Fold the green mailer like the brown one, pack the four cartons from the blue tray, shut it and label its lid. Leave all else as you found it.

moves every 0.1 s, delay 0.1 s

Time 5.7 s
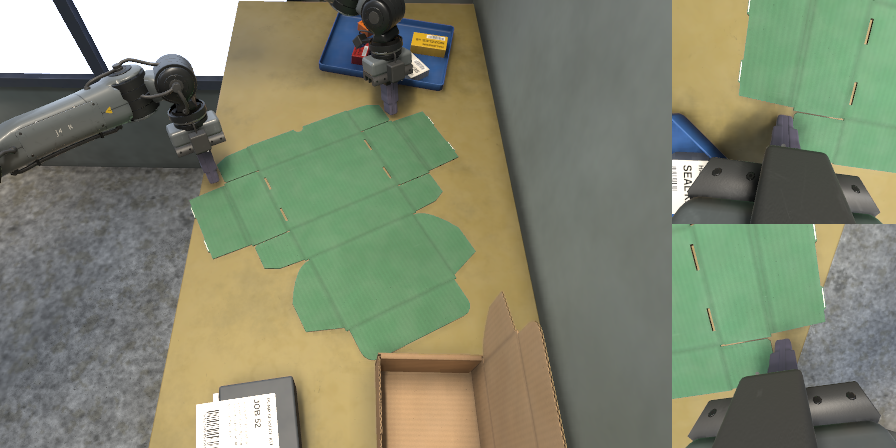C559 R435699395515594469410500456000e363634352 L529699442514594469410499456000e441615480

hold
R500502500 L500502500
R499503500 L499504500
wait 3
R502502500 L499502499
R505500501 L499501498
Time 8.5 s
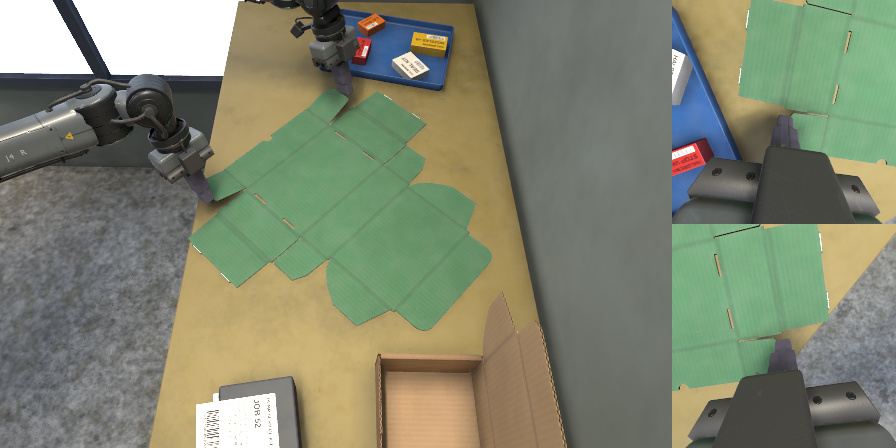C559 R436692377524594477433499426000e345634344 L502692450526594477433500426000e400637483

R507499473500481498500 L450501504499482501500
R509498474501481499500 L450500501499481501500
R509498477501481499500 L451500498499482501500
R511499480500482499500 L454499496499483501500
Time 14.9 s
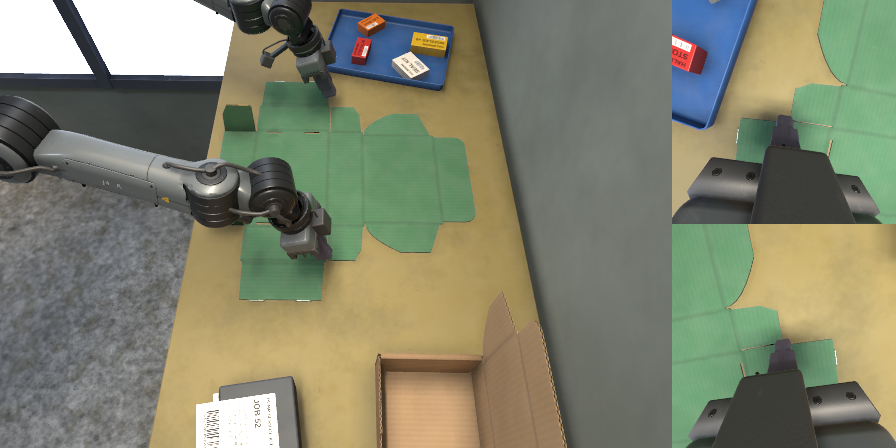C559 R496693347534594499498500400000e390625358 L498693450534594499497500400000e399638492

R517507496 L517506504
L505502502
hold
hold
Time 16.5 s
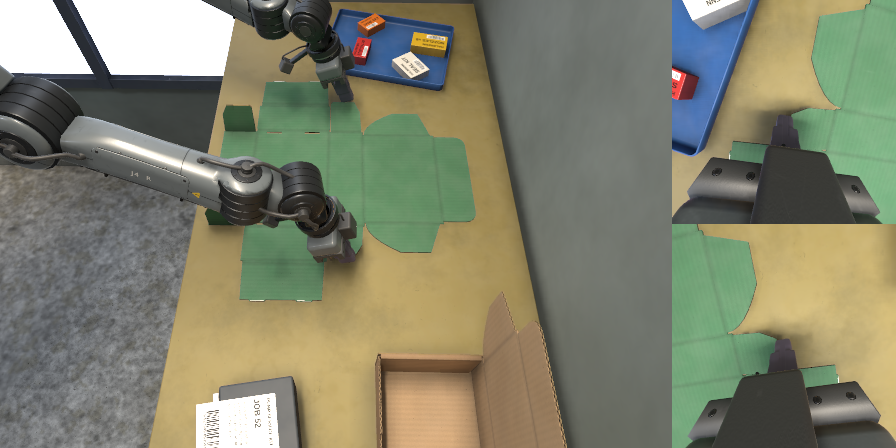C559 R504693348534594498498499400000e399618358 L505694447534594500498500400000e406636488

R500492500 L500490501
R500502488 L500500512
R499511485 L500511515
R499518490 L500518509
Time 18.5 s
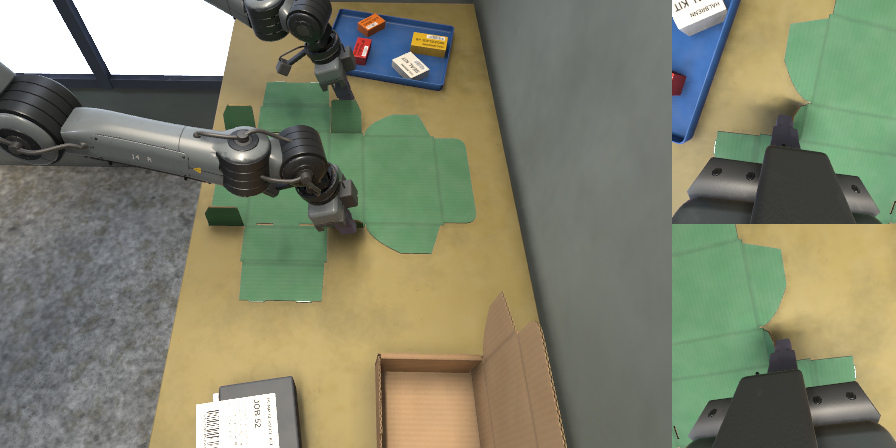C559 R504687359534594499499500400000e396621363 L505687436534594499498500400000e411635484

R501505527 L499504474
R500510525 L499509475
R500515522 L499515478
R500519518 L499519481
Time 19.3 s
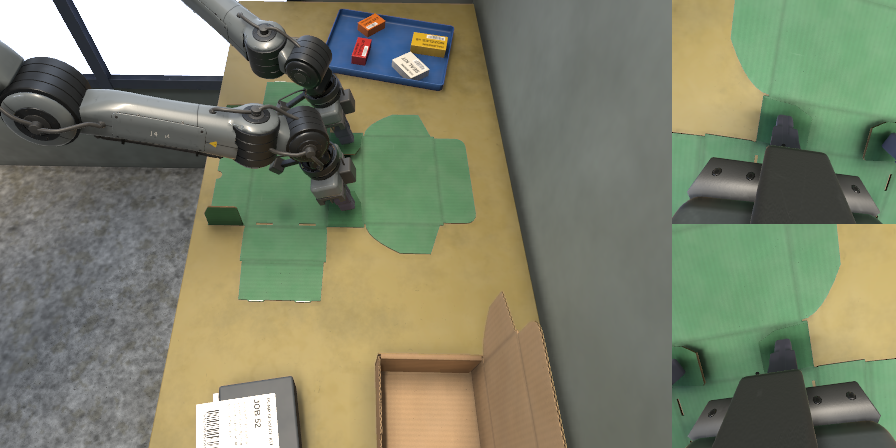C559 R504697377534594499498500400000e399620370 L505697418534594499498500400000e416630472

R498492496 L499491506
R498477489 L499477513
R499471479 L500472522
R500476471 L501477529
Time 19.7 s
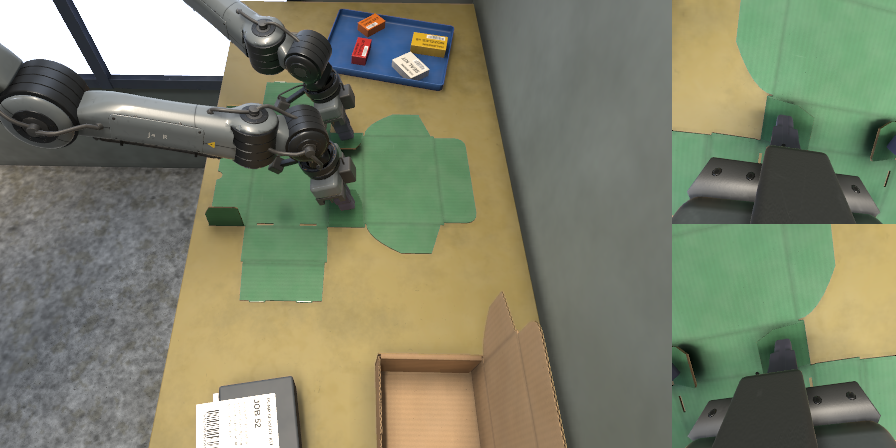C559 R504693375534594499498500400000e398621369 L504693421534594499498500400000e415631475

R499487462 L501486537
R500495460 L501495540
R499499473 L500499527
L500500509
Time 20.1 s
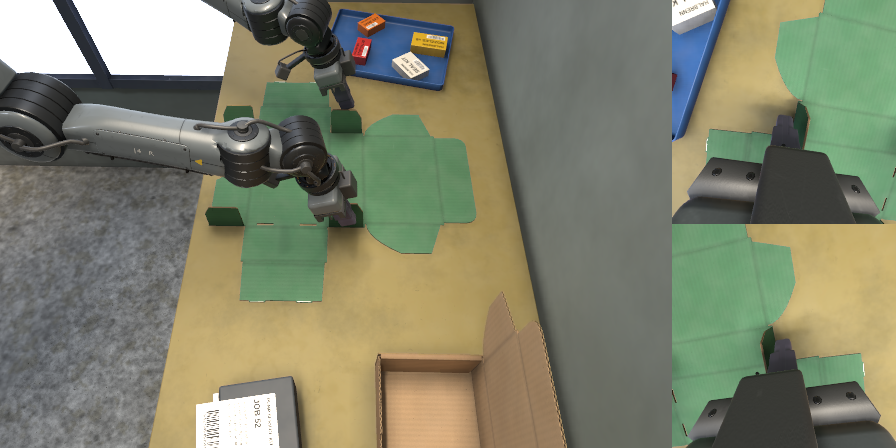C559 R504686360534594499498500400000e396621363 L505686436534594499498500400000e411635484

hold
hold
hold
hold
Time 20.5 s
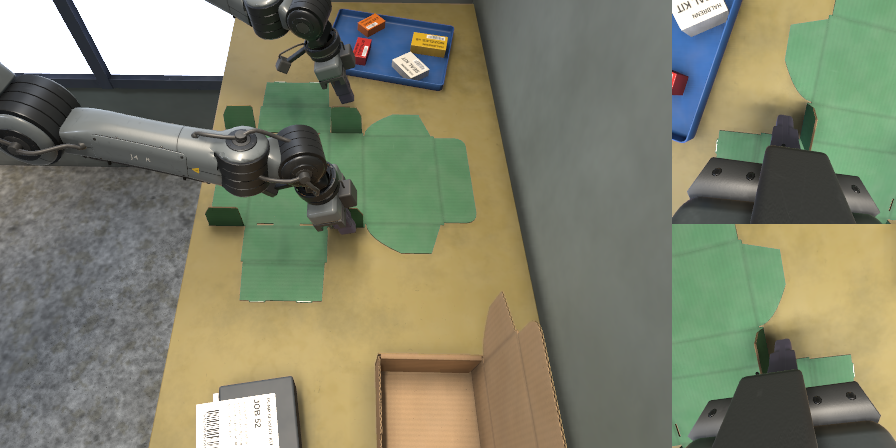C559 R504686357534594499499500400000e396621363 L505686438534594499498500400000e410635485

hold
R500500499 B500499501
R499500499500501500500 L501500499 B500498503
R498500498 L501500498500501500500 B501496505
R497500498500501500500 L501500498500502500500 B501494507
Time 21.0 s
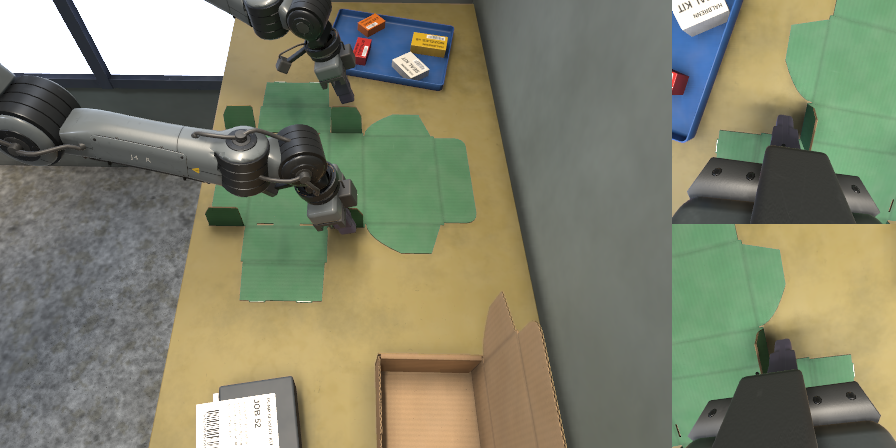C559 R504686358534594499498500400000e396621362 L505686438534594499498500400000e410635485

R496500497500502500500 L501500497500502500500 B501493509
R495501497500503500500 L501500497500502500500 B501491511
R495500497 L502500497500502500500 B501490512
R494499496500502500500 L502500496500503500500 B502489514
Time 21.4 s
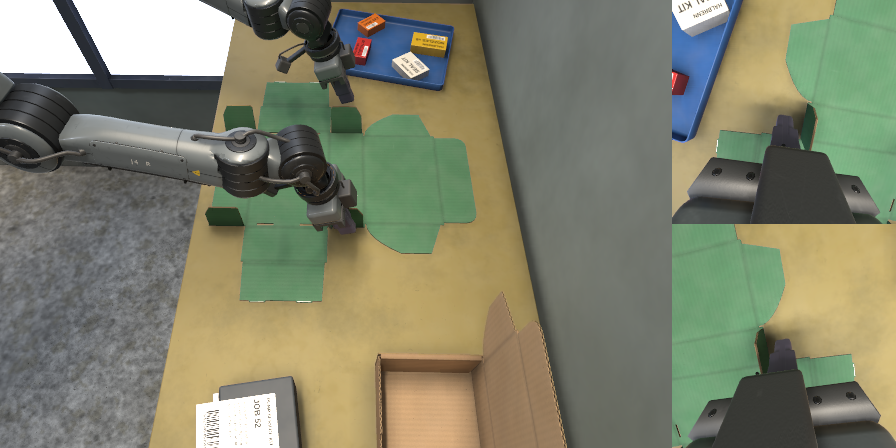C559 R504686358534594499498500400000e396623360 L505686438534594499498500400000e408635483

R493500496500503500500 L502500495500503500500 B502488516
R493501497500504500500 L503500496500503500500 B502486517
R493500496500504500500 L503500495500504500500 B502485517
R492500495500504500500 L502500495500504500500 B503485518
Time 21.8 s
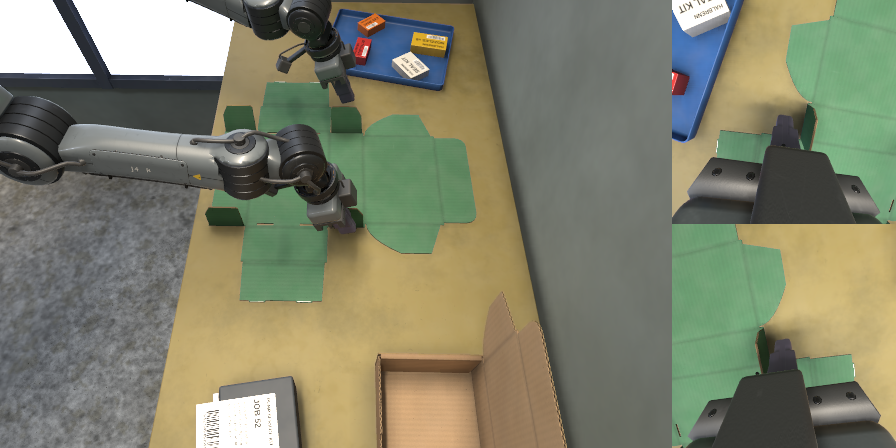C559 R504686357534594499498500400000e395625356 L505686438534594499498500400000e406634478

R493500495500504500500 L502500495500504500500 B503485519
R492500496500504500500 L503500496500504500500 B502484520
R491500496500504500500 L503500495500504500500 B502484520
R491500495500504500500 L502500494500504500500 B503484520
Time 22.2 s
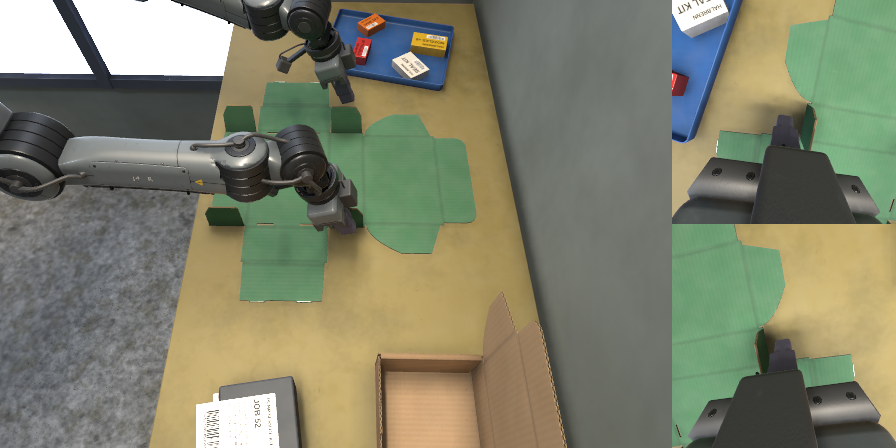C559 R504686357534594499498500400000e395627352 L505686438534594499498500400000e403634473

R493500495500504500500 L504500495500504500500 B503484520
R493500495500504500500 L504500496500504500500 B502484520
R492501496500503500500 L502500496500503500500 B502485519
R491501497500503500500 L501500496500503500500 B502486518
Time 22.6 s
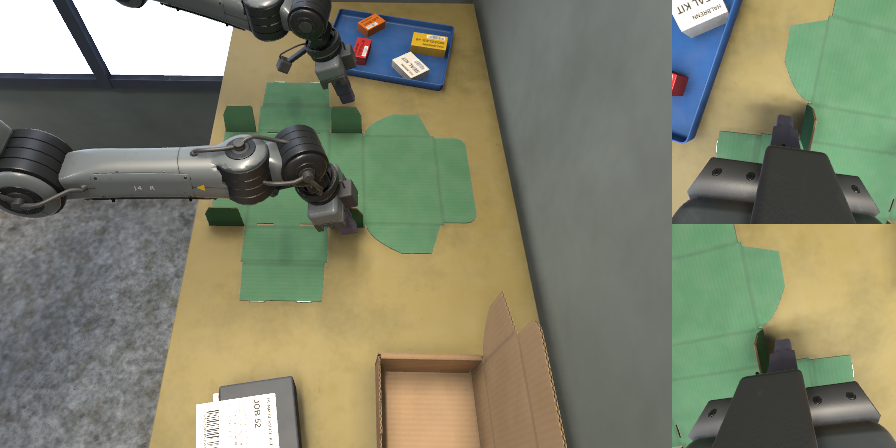C559 R504686357534594499498500400000e396629346 L505686438534594499498500400000e401633467

R494499497500503500500 L503500496500503500500 B502487516
R495500496500503500500 L503500496500503500500 B502487515
R494500496500503500500 L502500496500503500500 B502488514
R494500497500503500500 L501500497500503500500 B502490513
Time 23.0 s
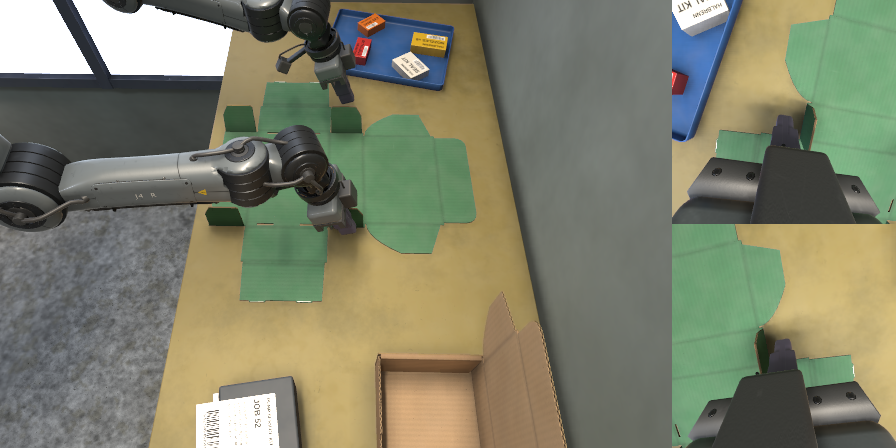C559 R504686357534594499499500400000e396631342 L505686438534594499499500400000e399633463

R495500498 L502500498500502500500 B501492511
R497500498500502500500 L502500499500502500500 B501493509
R497501498 L501500498 B501494507
R498500498500501500500 B501495506
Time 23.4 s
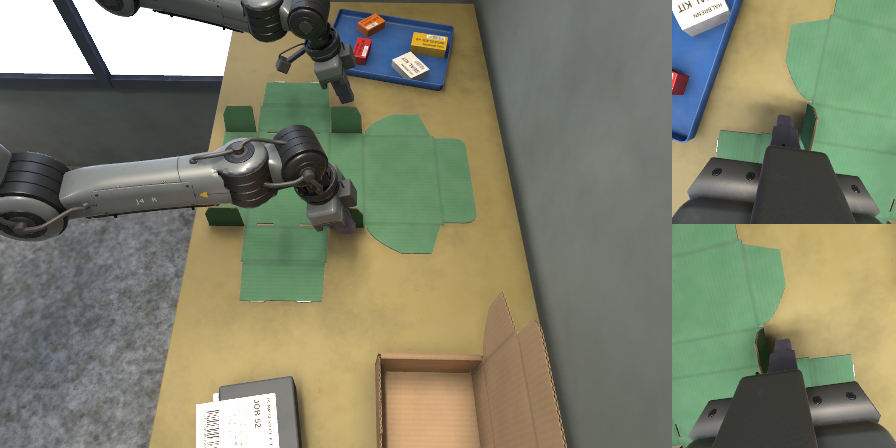C559 R504686357534594499498500400000e397632338 L505686438534594499498500400000e398633460

L501499499
hold
L500500500500501500500
hold
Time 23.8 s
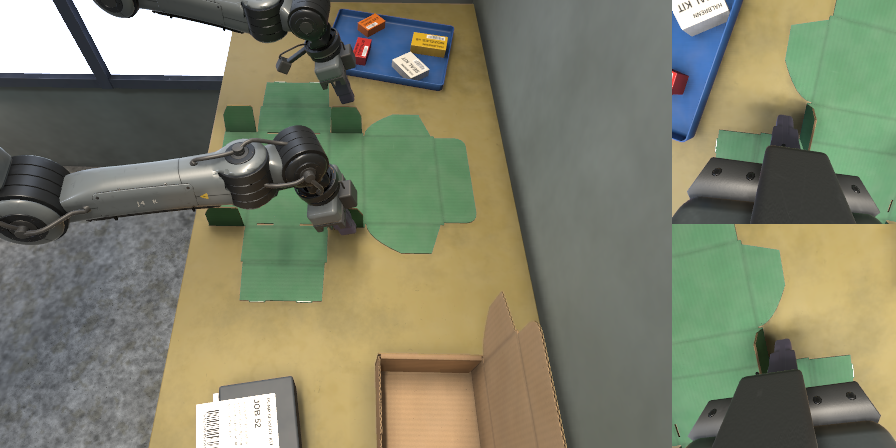C559 R504686357534594499499500400000e397632337 L505686438534594499499500400000e398632458

R500500500
hold
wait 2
Re497501509
Re496502514
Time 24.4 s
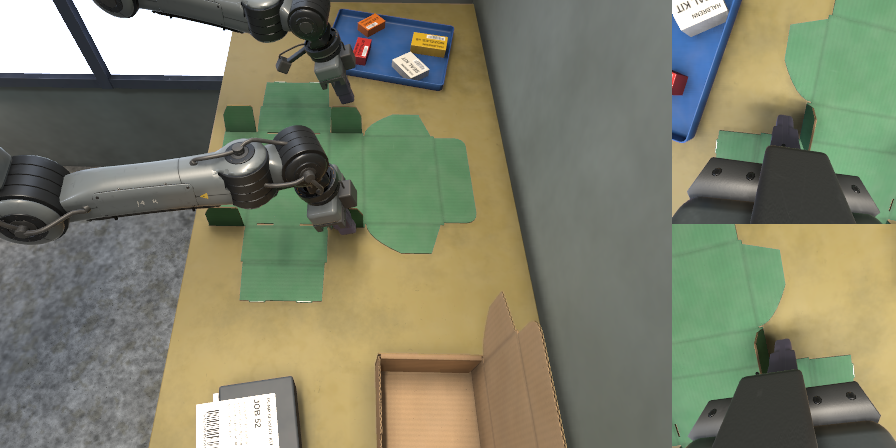C559 R504686357534594499499500400000e397632337 L505686438534594499498500400000e398633458

Re497502514
Re498501514
R497499499499497500540 L495500500500500501540
R489497499498490502540 L481501501500500502540
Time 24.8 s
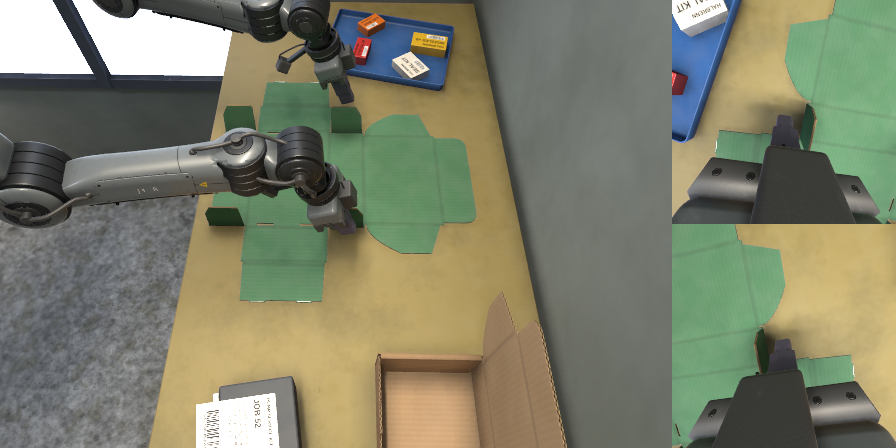C559 R504686357534594500499500400000e395633344 L505686438533594499498500400000e398633458

R480495499497484503540 L466502500500500503540
R470493498497482503540 L454504497500500504540
R464491498497482504540 L453504489500500504540
R462490499496482504540 L462505472500500504540
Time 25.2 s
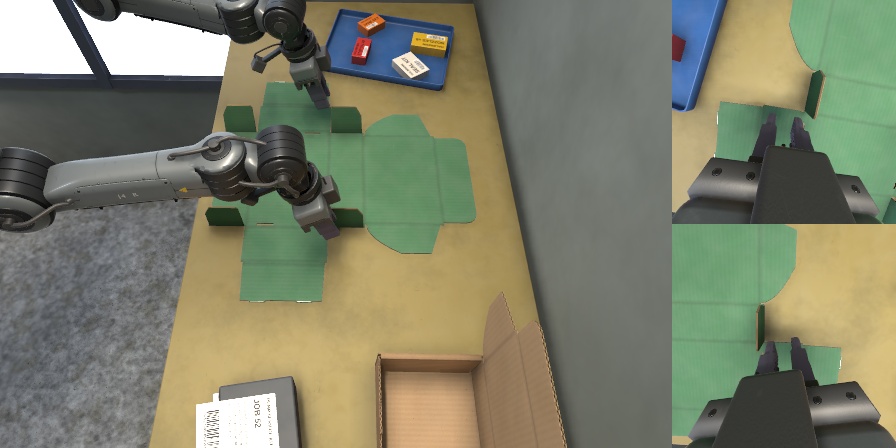C559 R494683357530595504523496403029e389635343 L489687437529596499498500400030e388636461

R462491501496481503540 L475506457500500504540
R462493502497481503533 L484507449501500504540
R462495506497482504500 L487507448500500504528
R462496510497482504500 L488507449500500503500
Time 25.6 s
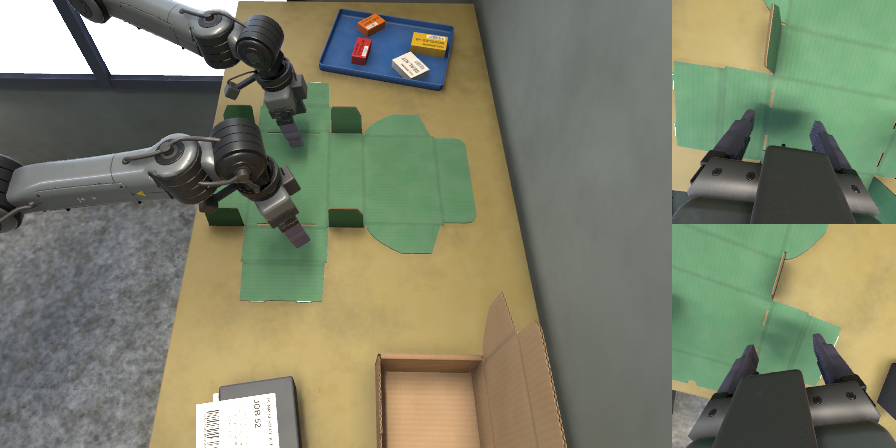C559 R477679357524597506549493413084e376638345 L478690418523597500498500400088e385637461

R462497511497482504500 L489509454500500503500
R462498511497482504500 L492513468500500504500
R463498511497482504500e474500503 L495517482500500503500
R463498511497482504500e474499501 L497519493
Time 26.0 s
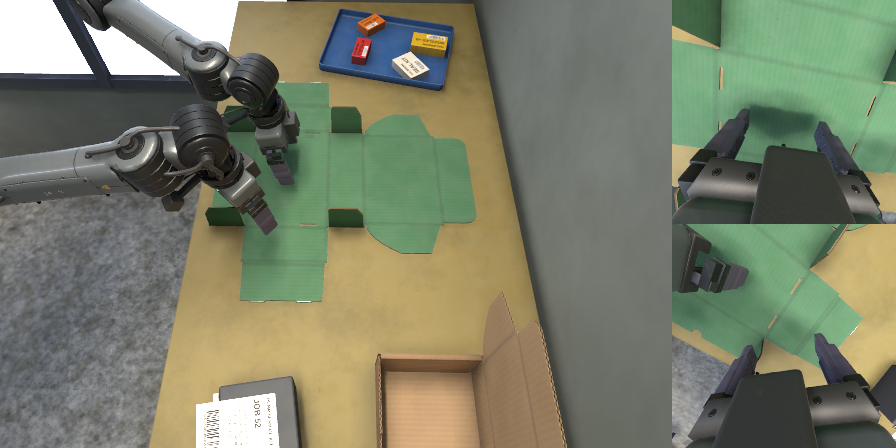C559 R460678362517598507572492431084e364639348 L474695401518598500498500400094e390635452

R465501511497481504500e477499502 L496518499499500501500
R473508509497481503500e483499502 L494514503
R483514507497482503500 L493512504500500500500
R491520504497482504500
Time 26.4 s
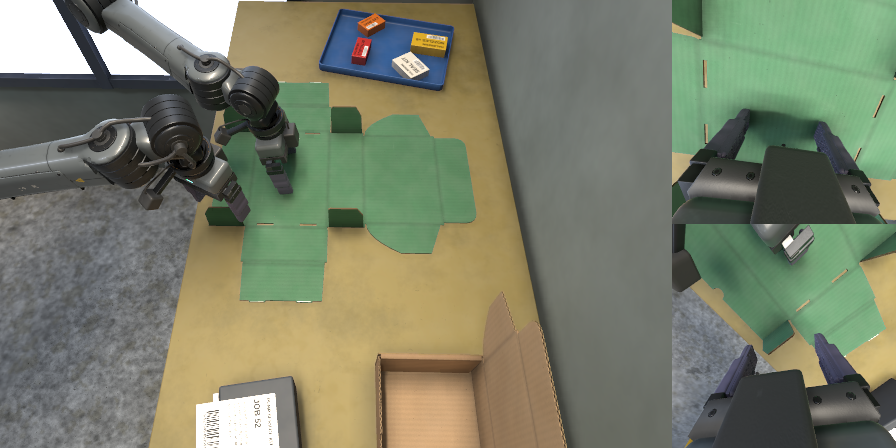C559 R446681366510599506590494457084e353639348 L473699400518598500498500400094e389635450

R496523502497482504500 L493513504
R499523501497482504500
R499522501497482504500
R500520502497482503500
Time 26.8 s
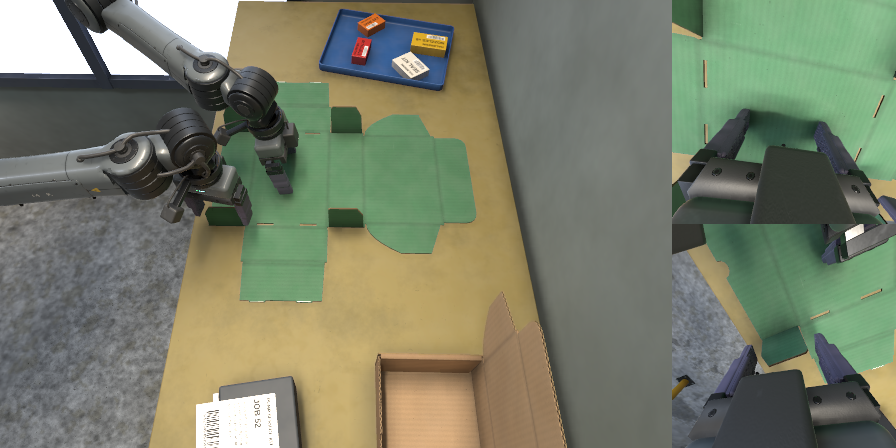C559 R446689367503600503598497480084e356639347 L473699400519598500498500400094e389635450

R499516501497484503500
R498508500
R497502501500498500500
hold
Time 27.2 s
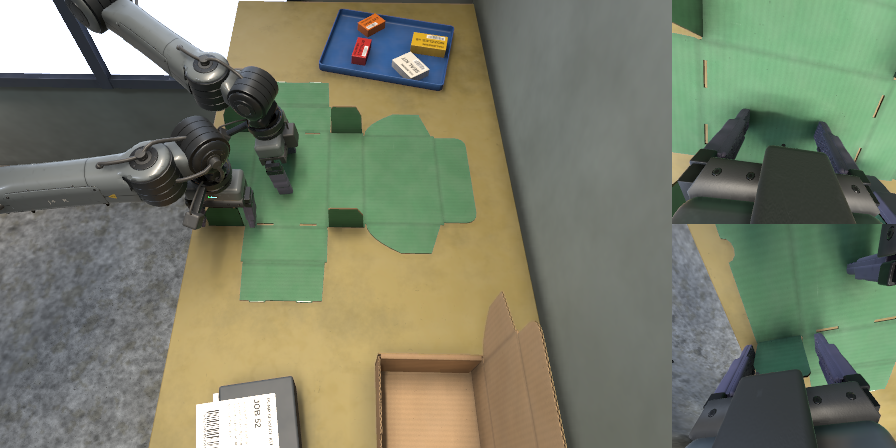C559 R447695367500600500600500498084e361639345 L473699400519598500498500400094e389635450

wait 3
R496501500
R495501500
hold
hold
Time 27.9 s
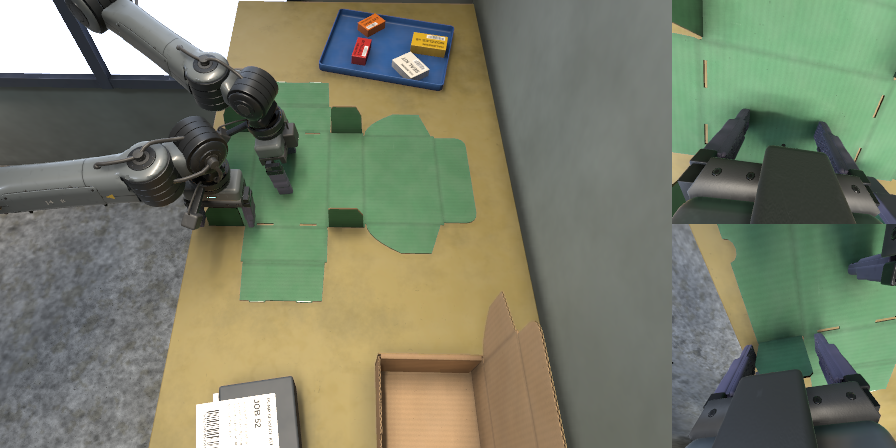C559 R446695367501600500600499498084e360639344 L473699400519598500498500400094e389635450

hold
R500500500
R502500500
R503496500
R503491500
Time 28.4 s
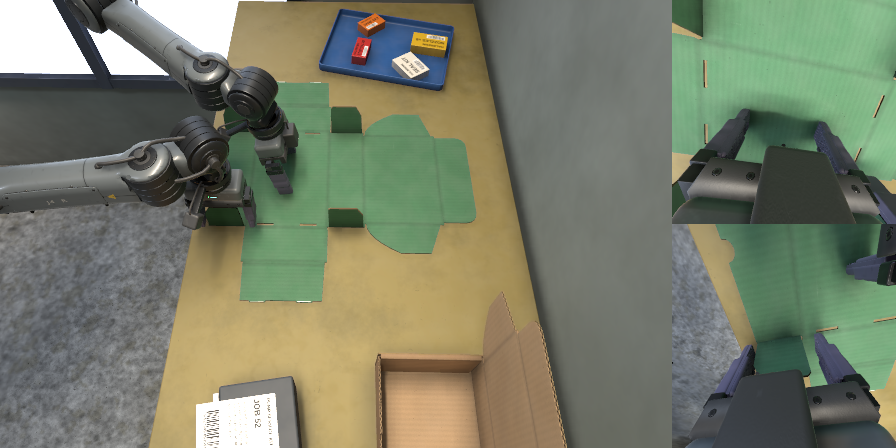C559 R447695367501600500600499498084e361639344 L473699400519598500498500400094e389635450

R505487501
R507485501
R510485500
R513487500
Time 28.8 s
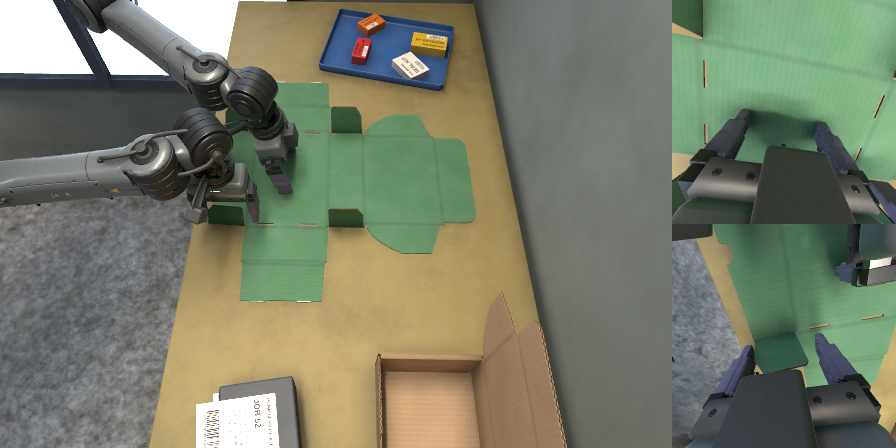C559 R449690367500600500600500498084e363639348 L473699400519598500498500400094e389635450

R516488500
R517489501
R518491500
R520494500
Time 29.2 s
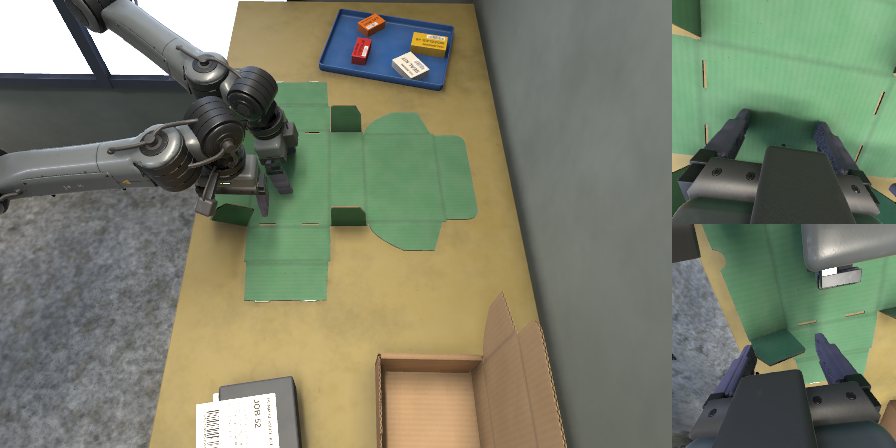C559 R455684367499600500600501498085e368639351 L473699400519598500498500400094e389635450

R521497500
R520499500
R519503500
R518505500
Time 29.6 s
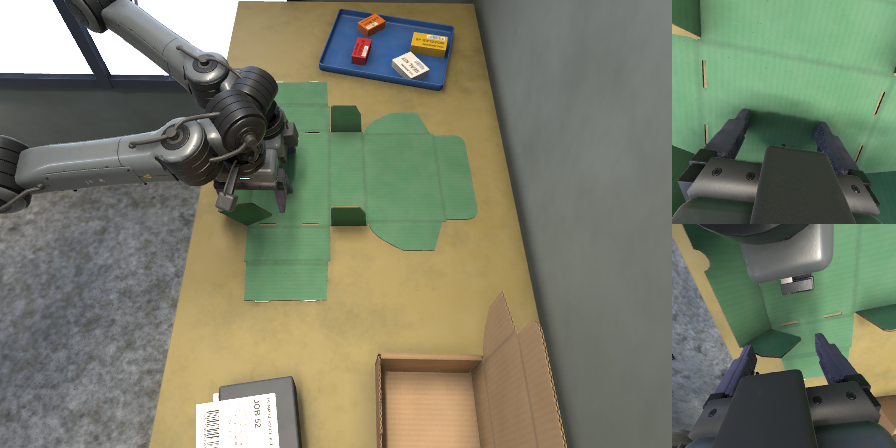C559 R463681367499600500600501498084e377637352 L473699400519598500498500400094e389635450

R515507500
R513508500
R510509499
R507508499
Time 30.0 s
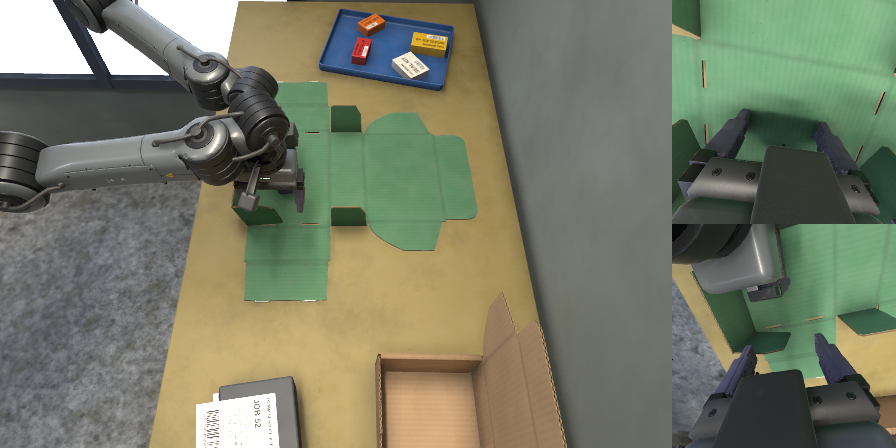C559 R471682367499600500600501498084e384636352 L473699400518598500498500400094e389635450

R502507499
R498507500
hold
hold
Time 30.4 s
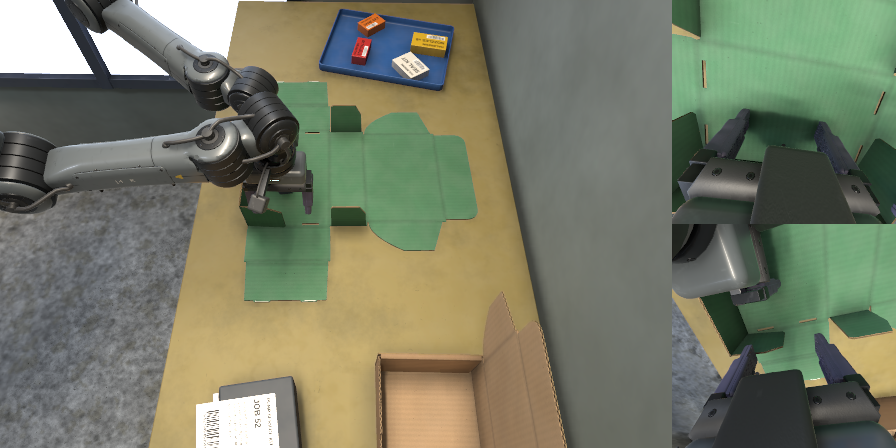C559 R474682367500600500600500498083e387635351 L473699400518598500498500400094e389635450

L493500503500500499500
L493486504500499497500
L496468502500499496500
L499457500500500495500
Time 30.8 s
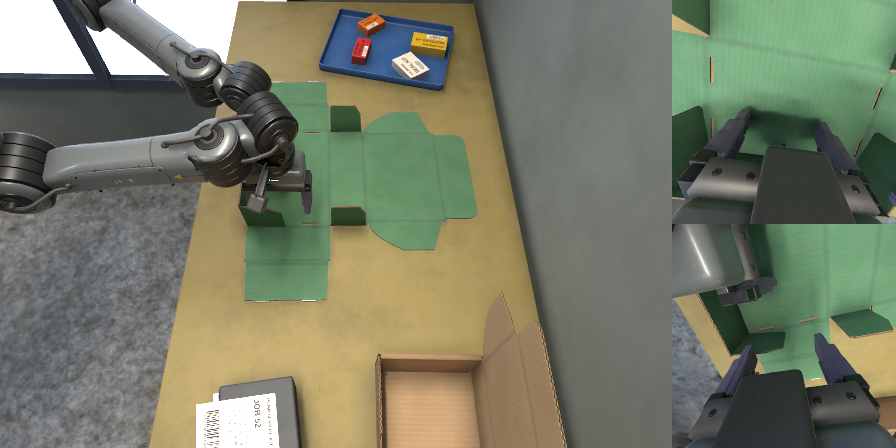C559 R473682367499600500600501498083e387635351 L471695401521598500499500400094e388636453

L492459499500500495500
L483468499500499496500
L474481497500499496500
L469492496500500496500
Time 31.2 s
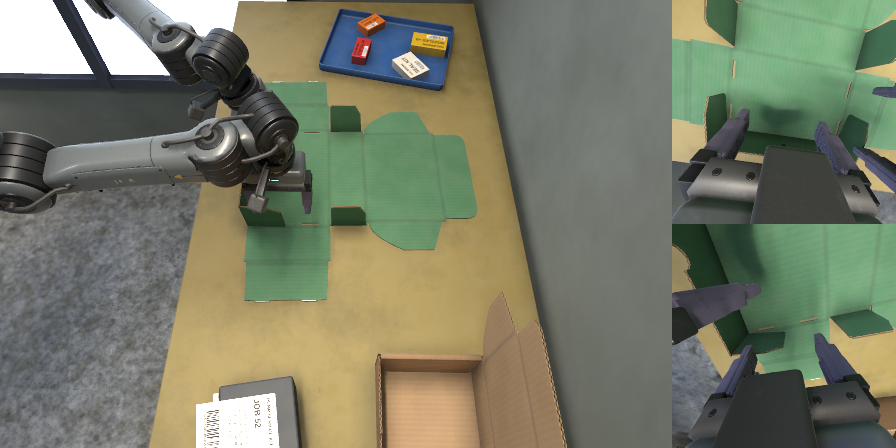C559 R474682367499600500600501499083e387635351 L465678400529596500500500400094e389636465

L470500496500500496500
L476505497500499496500
L486510499
R499505500 L494514501
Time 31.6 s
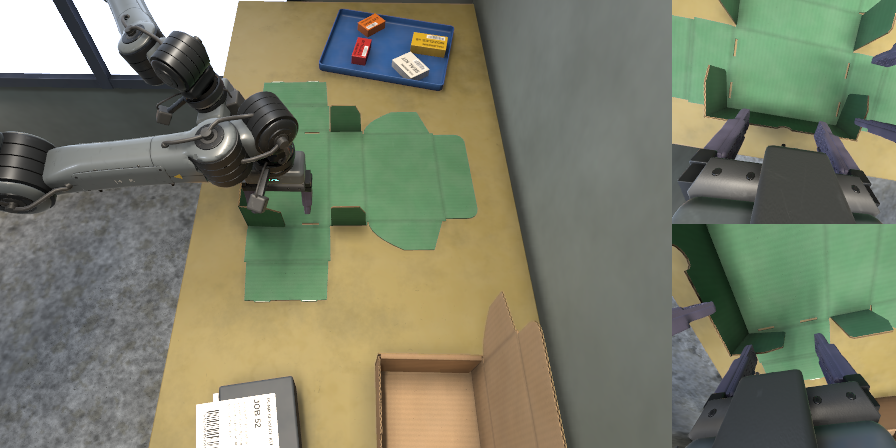C559 R474682367499600500600501499083e387635351 L456679399534594501501500400094e390635472

R507498500500499499500 L499515502
R518490501500498498500 L501513503
R535488500500498495500 L502513503
R546493500500499493500
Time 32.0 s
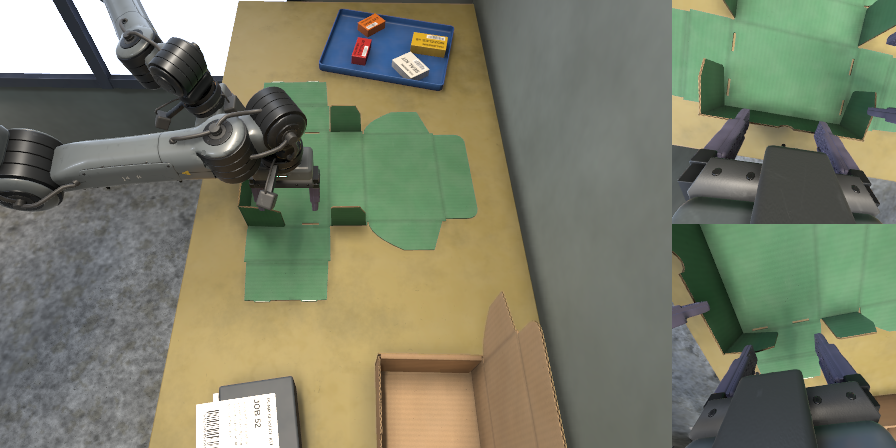C559 R481679367502600500600498501084e394633350 L455681399535594500501500400094e388636473

R550497500500500492500
R548501501500500492500
R535511501500500494500
R519521500500500496500
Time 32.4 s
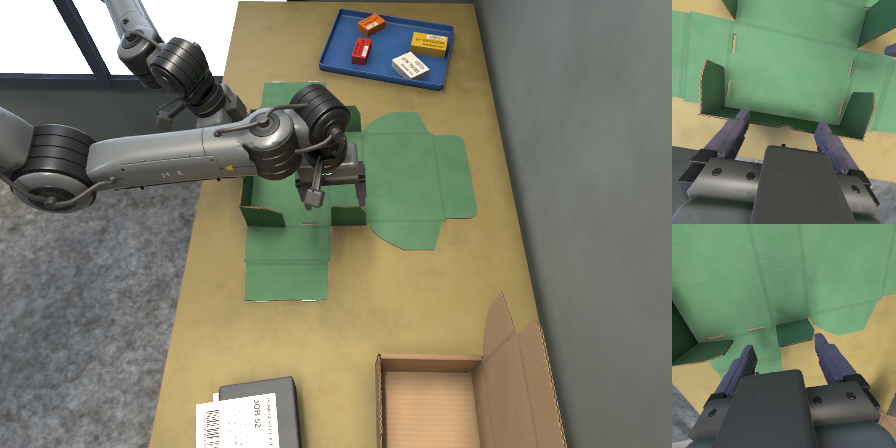C559 R500679367512599500599488501084e406627346 L456681399535594500501500400094e388636473

R506527500
R499529500
R498528500
R498525500
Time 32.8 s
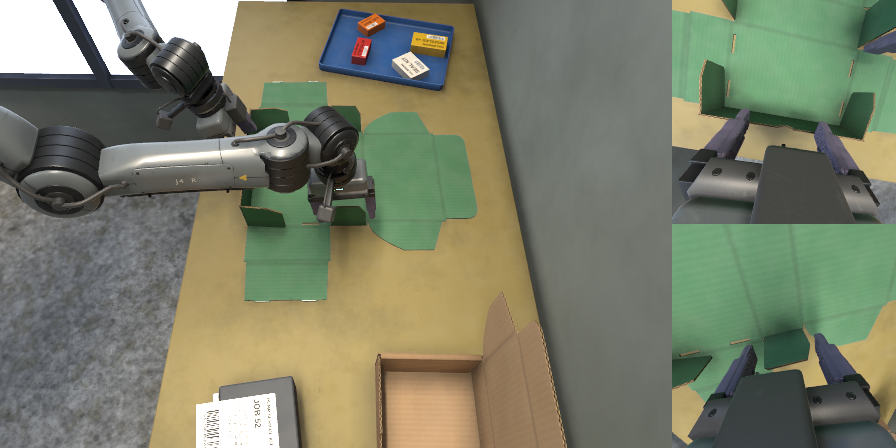C559 R503692367514599500599486501084e410625343 L456681399535594500501500400094e389636473

R498514500
hold
R499500500
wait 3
R500501500
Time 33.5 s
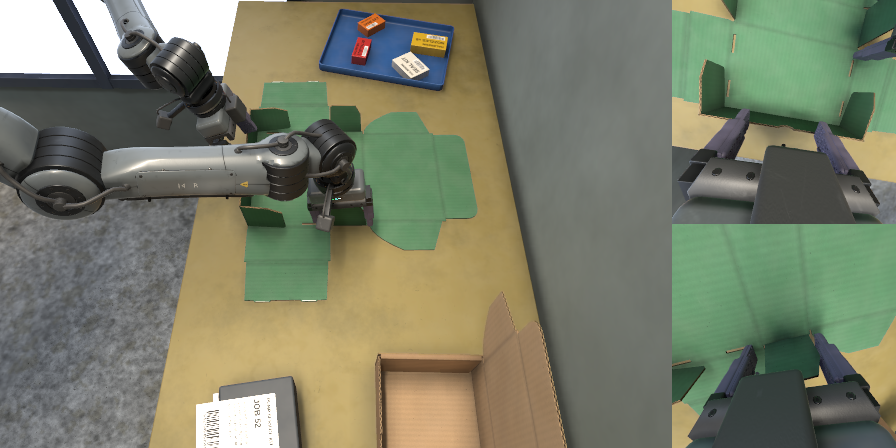C559 R503696367514599500599486501084e411624343 L456681399535594500501500400094e389636473

R501501500
hold
hold
hold
R497500501
